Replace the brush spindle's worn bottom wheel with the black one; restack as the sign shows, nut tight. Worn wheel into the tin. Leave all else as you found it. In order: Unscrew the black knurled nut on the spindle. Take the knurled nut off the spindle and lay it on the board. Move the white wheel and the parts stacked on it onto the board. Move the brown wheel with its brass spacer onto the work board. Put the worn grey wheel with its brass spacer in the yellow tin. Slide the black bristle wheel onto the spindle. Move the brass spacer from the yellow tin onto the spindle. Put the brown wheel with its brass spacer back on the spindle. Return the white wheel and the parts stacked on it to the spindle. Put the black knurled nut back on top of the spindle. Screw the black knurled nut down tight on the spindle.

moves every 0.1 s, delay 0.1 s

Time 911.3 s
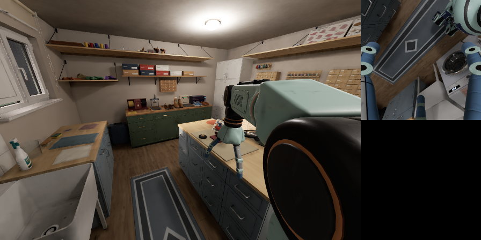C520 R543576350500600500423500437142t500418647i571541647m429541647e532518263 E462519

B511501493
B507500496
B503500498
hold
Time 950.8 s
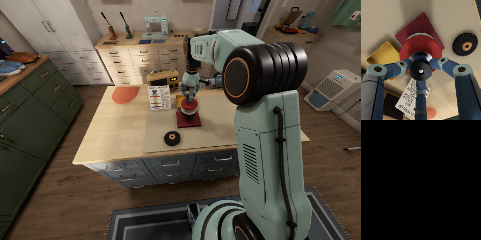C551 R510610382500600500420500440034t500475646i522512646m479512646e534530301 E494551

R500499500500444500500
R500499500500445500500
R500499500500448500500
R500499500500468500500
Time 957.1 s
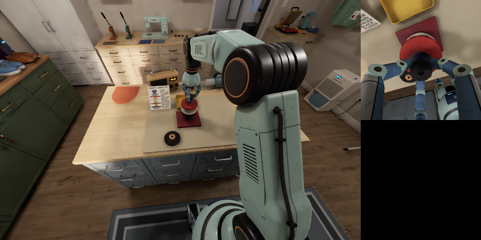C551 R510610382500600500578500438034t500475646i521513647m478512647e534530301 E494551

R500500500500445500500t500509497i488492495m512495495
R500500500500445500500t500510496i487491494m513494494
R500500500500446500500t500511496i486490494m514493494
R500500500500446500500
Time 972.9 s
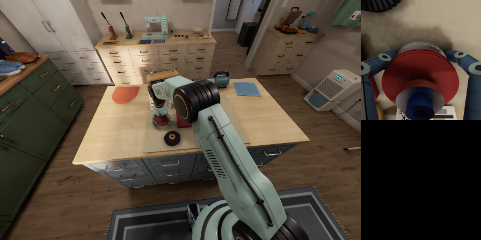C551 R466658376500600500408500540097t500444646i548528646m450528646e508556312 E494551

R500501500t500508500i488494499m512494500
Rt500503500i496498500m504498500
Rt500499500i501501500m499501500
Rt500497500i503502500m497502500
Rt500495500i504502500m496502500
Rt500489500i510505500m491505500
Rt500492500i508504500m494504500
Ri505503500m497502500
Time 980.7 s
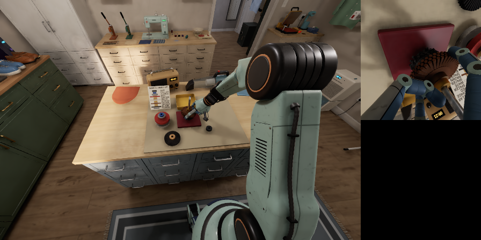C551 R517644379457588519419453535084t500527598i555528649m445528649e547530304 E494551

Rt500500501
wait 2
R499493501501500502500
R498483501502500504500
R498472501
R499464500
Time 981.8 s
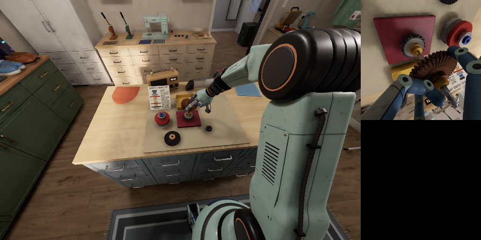C551 R517623379454586520421450535083t500527599i555526649m446526649e548521293 E494551

R500461501
R500462501
R504464502
R511467505
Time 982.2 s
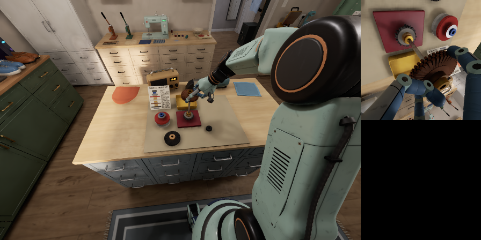C551 R517608380454586520421450535083t500527599i555526649m446526649e548518288 E494551

R527484513
R540504519
R543522520
R537533517
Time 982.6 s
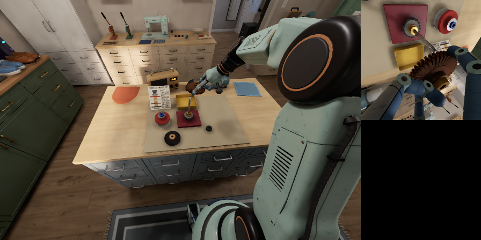C551 R527601385454586520421450535083t500527599i555526649m446526649e552520290 E494551

R530542513
R525547511
R522549510
R521550509
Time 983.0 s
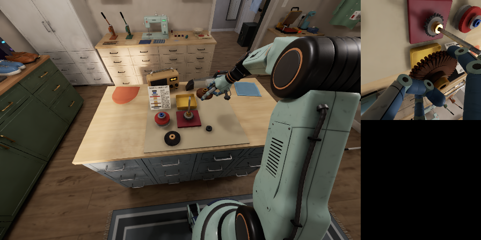C551 R541618391454586520421449534083t500527599i555526649m446526649e558528301 E494551

R520549509
R520550508
R517549507
R513549506
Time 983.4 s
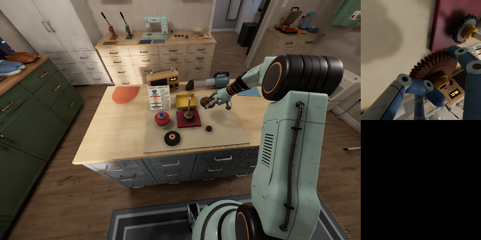C551 R550642396454586520421450534083t500527599i555526649m446526649e565543314 E494551

R507543503
R502534500
R500523499
R500513499
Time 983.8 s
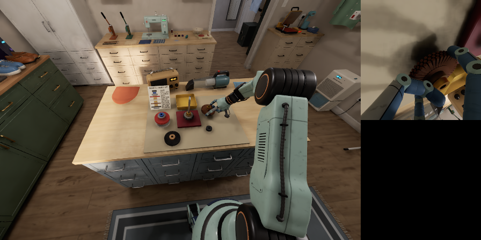C551 R553658397454586520421449535083t500527599i555526649m446526649e566550318 E494551

R500506500
hold
hold
Ri508504500m492504500
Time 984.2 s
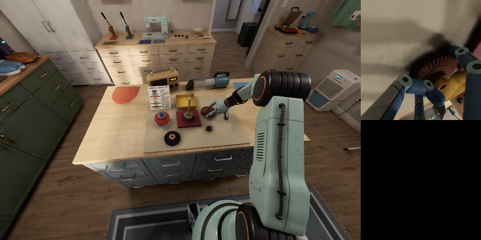C551 R553662397454586520421449534083t500527599i555526649m446526649e567552320 E494551

Ri509505499m491505499
Ri511506498m490506498
Ri510507498m490507498
Rt500501501i504506499m495506499
Ri500504499m499504499
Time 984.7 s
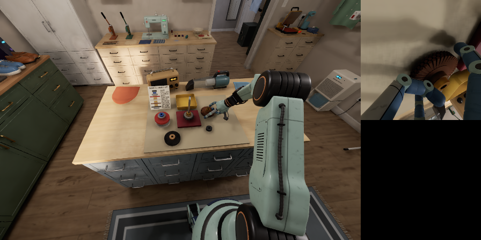C551 R553662397454586520421449534102t500527599i567534648m434534648e567552320 E494551

Rt500501502i497502499m502502499
Rt500500501
Rt500499498
Rt500499497
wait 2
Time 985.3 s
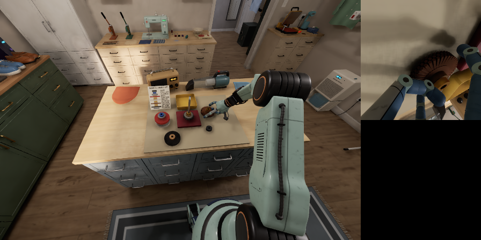C551 R553662397454586520421449534102t500527598i565537647m435537647e567552320 E494551

R500489500
R499477499
R494466494
R486464487
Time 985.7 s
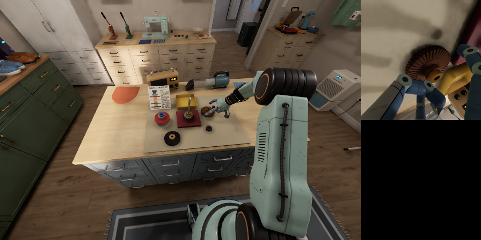C551 R552655397454586521421449535102t500527598i565537647m435537647e566549318 E494551

R475472476499500499500t500500501
R466485467498500498500
R460491464t500500502
R459494467499500498500t500501502
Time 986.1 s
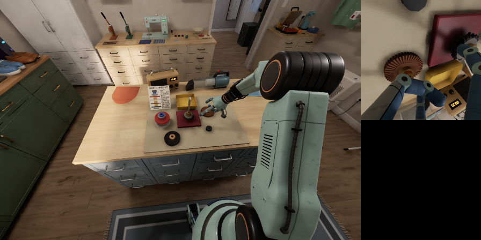C551 R541645385456587520420451535102t500527598i565537647m435537647e560536309 E494551

R455499478t500500501
R455505492t500499498
R463508503
R476508507t500499498
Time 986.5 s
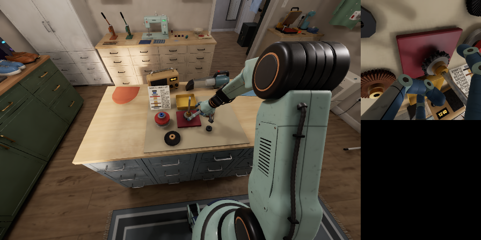C551 R522645377457588519419453536101t500527599i565537647m435537647e551529303 E494551

R488505505t500500499
hold
R500499500500500500500
hold
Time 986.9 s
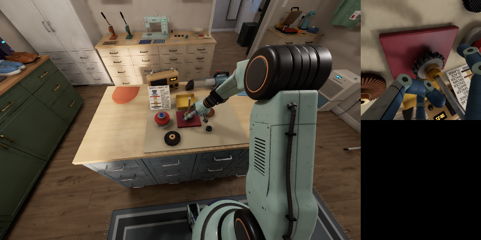C551 R518647379457588519419453536101t500527597i565537647m435537647e547531305 E494551

Rt500500501
R500501501
R498506501t500501502
R497511502
R496512502t500501502
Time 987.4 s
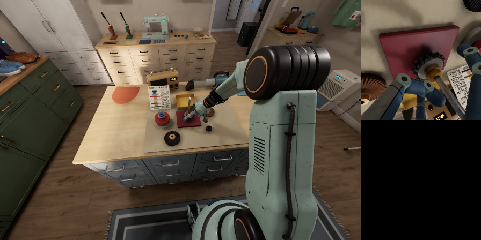C551 R517649379457588519419453536102t500527599i565537647m435537647e547533307 E494551

R496511502t500500501
R497507501t500499498
hold
Rt500499498
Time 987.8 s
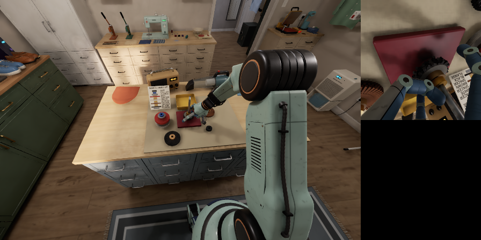C551 R516653380457588519419453536102t500527599i565537647m435537647e546535308 E494551

Rt500499499
Rt500500499i495497500m505498500
Ri484491503m516492503
Rt500501500i484491503m516491503
Rt500500501i484491502m516491502
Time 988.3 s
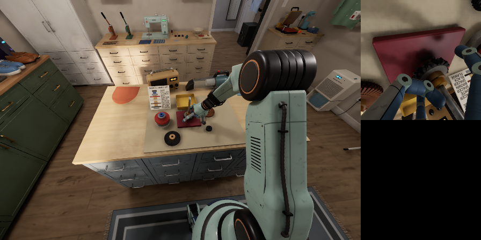C551 R516653380457588519419453536093t500527597i559534648m441534648e546535308 E494551

Rt500500501i484491500m516491500
Rt500500502i484491500m516491500
Rt500501502i484491499m515491499
Ri484493498m516492498
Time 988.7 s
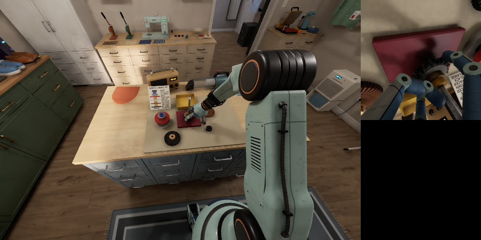C551 R516653380457588519419453536069t500527598i543524650m456525650e546535308 E494551

Rt500501502i485495498m516494498
Rt500501502i485496498
Rt500501502i486497498
hold
Rt500500501
R501499500
R499493501501500502500
R498485501502500504500
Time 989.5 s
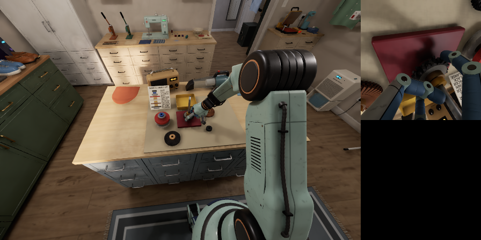C551 R515652380457588519419453536068t500529603i542521650m456522650e547534308 E494551

R499473501
R500465501
R500463500
R500463500
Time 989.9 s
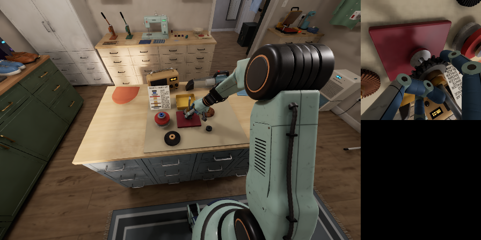C551 R515642380454586521421449535067t500529603i543521649m456520649e547530303 E494551

R500463500
R500462500
R500463501
R500462501
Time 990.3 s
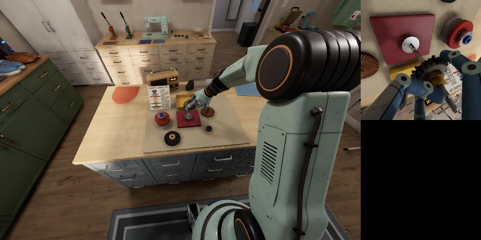C551 R515626380454586521421450535067t500529603i543521649m456520649e547523296 E494551

R500463500
R500463500
R500464501
R501467504
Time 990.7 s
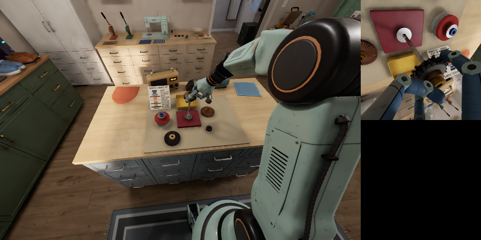C551 R515609380454586521421450535067t500529603i543520649m457520649e548519289 E494551

R509479517500503501500
R517494531500506501500
R521510540500507500500
R519521542500508500500
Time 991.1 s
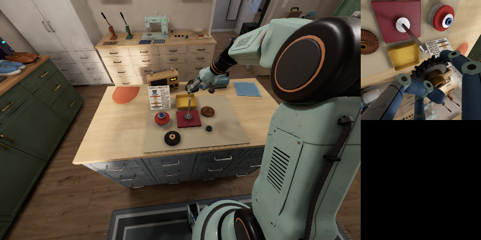C551 R519600387455586522423449538067t500528603i543520649m456520649e549520291 E494551

R511529540500508500500
R502534537501509500500
R491538533501509500500
R483539528501508500500
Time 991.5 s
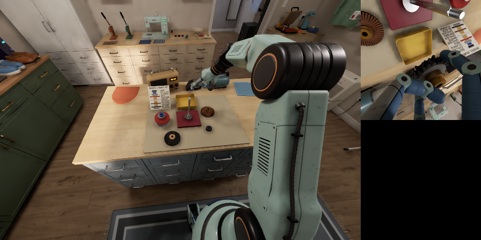C551 R523612405458586527428450548067t500529603i543520649m456520649e550532305 E494551

R479541526501508500500
R477541524501508500500
R479542523501507500500
R481541520501506500500
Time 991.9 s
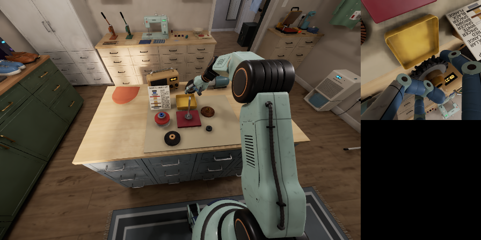C551 R515629416461587532434450556067t500528603i543520649m456520649e546544316 E494551

R487535513501504500500
R493526505501502500500
R498512501
R500504500
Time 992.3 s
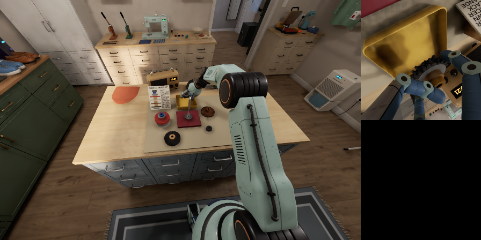C552 R510644422463586534437450559067t500529603i543520649m456520649e542555322 E494551

hold
hold
R499502501500503500500
R498506503500506500500
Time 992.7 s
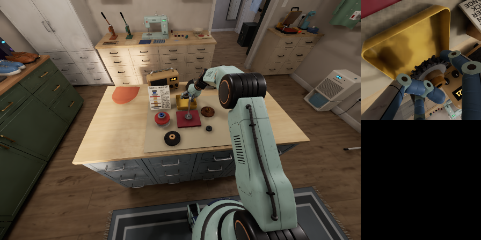C551 R510645423464586535438449560067t500529603i543520649m456520649e542555322 E494551

R498517503500507500500
R498527503500507500500
R499529502
R499524501
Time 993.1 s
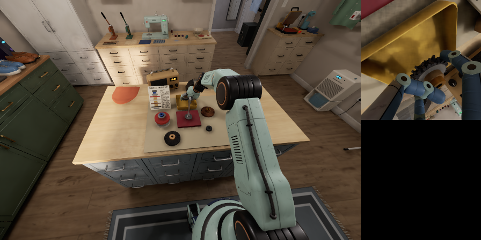C551 R509652424467586538443450565067t500529603i543520649m456520649e540558324 E494551

R500517500
R500510499
hold
hold
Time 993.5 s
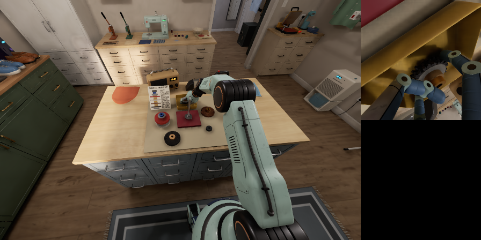C551 R509660424467586538444449566067t500529603i543521649m457520649e540563326 E494551

hold
hold
Ri510506500m490506500
Ri516509499m484509499
R500501500
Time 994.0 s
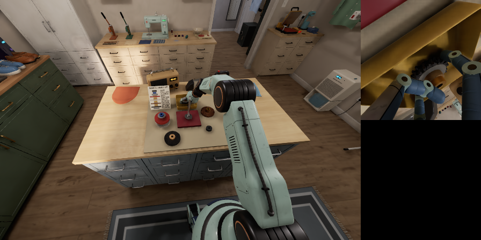C551 R509660424467586538444449566072t500528603i546523650m453523650e540563326 E494551

Ri509506498m491506498
Ri499502498m501502498
Ri496501499m504501499
Ri495499499m505500499
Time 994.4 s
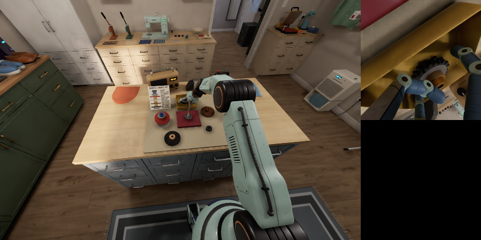C551 R509660424467586538444450566089t500528603i557530648m442530648e540563326 E494551

Rt500500499m504500499
Rt500500498
Rt500499498
Rt500499498
Rt500499498
R500499500t500499497
R500489500
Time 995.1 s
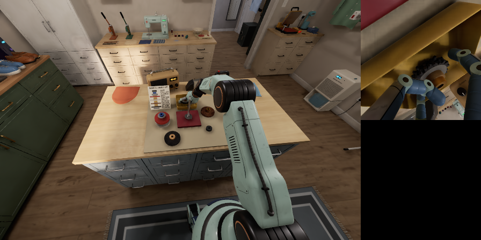C551 R509660424467586538444450566082t500527599i552529647m449530647e540563326 E494551

R501478499t500500499
R506469493500498500500
R512467486499496500500t500500501
R522477474499493500500
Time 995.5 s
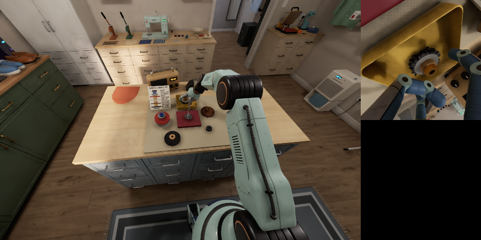C551 R511650422467586538443449564082t500527598i552529647m449530647e541557323 E494551

R531491464499490499500t500500502
R534497458499488499500t500501502
R532499457499488500500t500501502
R529500455499487500500t500501502
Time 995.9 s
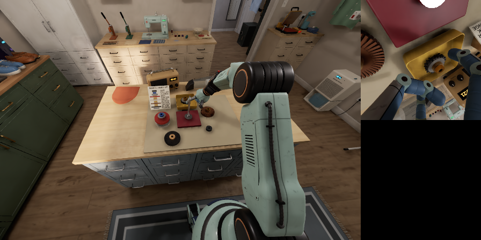C551 R523645407462587532433450556082t500528600i552529647m449530647e548544316 E494551

R526500452499487500500t500501502
R518500451499488499500
R511500448499487499500t500500501
R498500449499487499500
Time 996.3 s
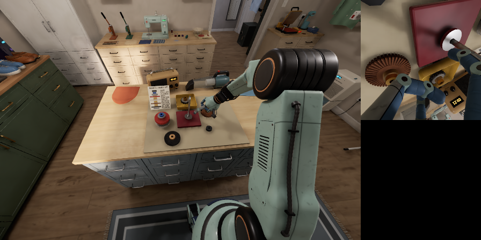C551 R533645386457587525424451542083t500529602i552529647m449530647e554534307 E494551

R487501451499487499500
R476501453499487499500t500500499
R468500457498487500500t500500498
R461500464498487500500
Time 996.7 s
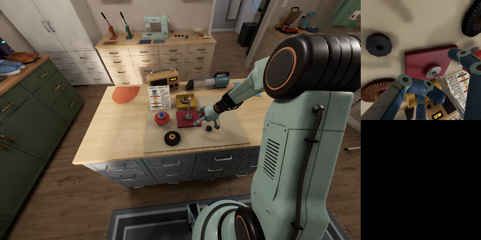C551 R527645365454588516417452527082t500528602i552529647m449530647e553526299 E494551

R456500470499487499500
R453500474500488499500t500500501
R452500476499488500500
R453502478499488500500
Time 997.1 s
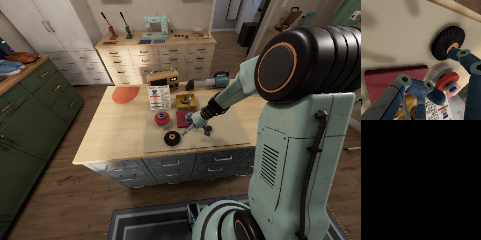C551 R505645350453588506412453510082t500529602i552529647m449530647e543522294 E494551

R456506479500489500500t500500501
R469513486500492500500
R486517493
R496512498t500500499
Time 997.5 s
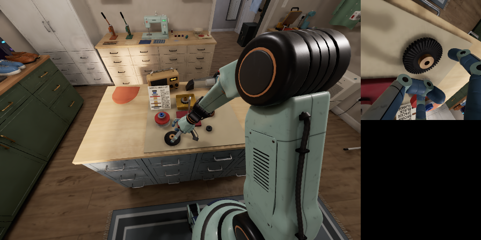C551 R492649343454589500411454500082t500528603i552529647m449530647e537523294 E494551

hold
hold
hold
Rt500500501i509506500m492505500
Ri508505500m492504500
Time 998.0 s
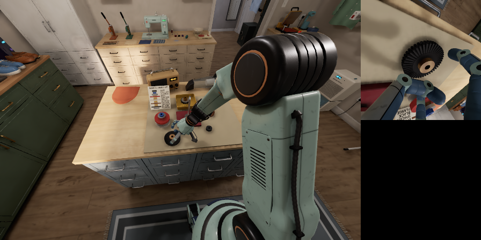C551 R492651343453588500412453500082t500529601i552529647m449530647e536525296 E494551

R500500500500499500500i508505500m493504500
Ri507504499m494504500
Rm494503500
Rt500499497m496503500
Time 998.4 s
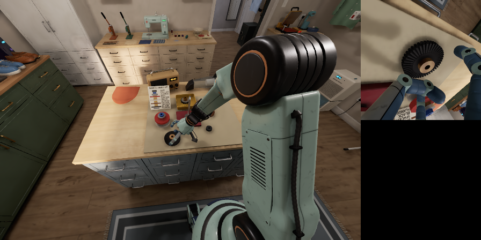C551 R492651343453588500412453499097t500529603i562535647m440535647e536525296 E494551

Ri501501500m498501500
Rt500499497
hold
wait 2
R500506500t500500501
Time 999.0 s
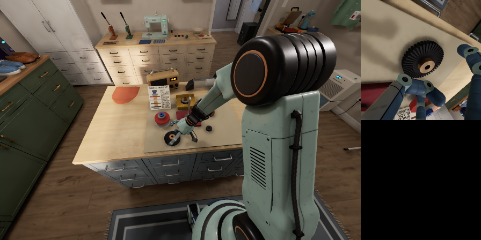C551 R492651343453588500412453499102t500527599i565537647m435537647e536525296 E494551

R501513500
R501518501t500500502
R501519501t500500501
R501517500t500500498
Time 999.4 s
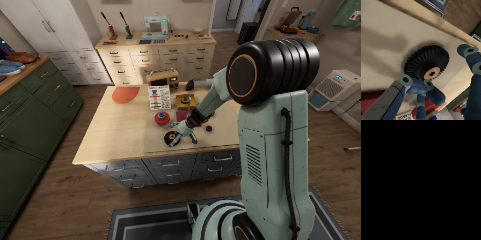C551 R492657343453588500412453499102t500527601i565537647m435537647e535528299 E494551

R501514499t500499497
R501508500
hold
hold
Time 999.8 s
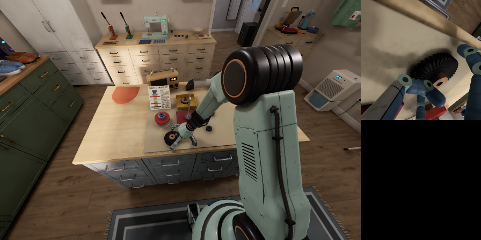C551 R492662343453588500412453499101t500527598i565537647m435537647e535531303 E494551

hold
Ri490494502m511493502
Rt500501501i482490504m518490504
Ri482490503m518490503
Rt500501501i482490501m518490501
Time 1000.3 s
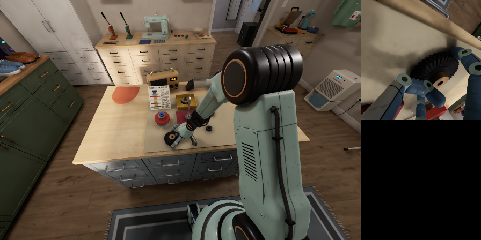C551 R492662343453588500412453499087t500527598i555531649m445531649e535531303 E494551

Rt500501502i482491501m519491501
Ri482493501m518493501
Rt500500502i482495501m518495501
Ri482497501m518496501
